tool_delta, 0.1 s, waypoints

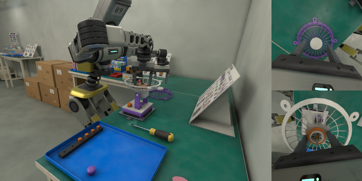R 41 206 701, 0 100 0, 99 0 -15, 67. L 194 273 996, 0 97 -26, -100 0 1, 70. Base. Camera 375, 1 33 94, 100 -3 0

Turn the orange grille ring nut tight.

R500500500500500468500 L500500500 B500500500
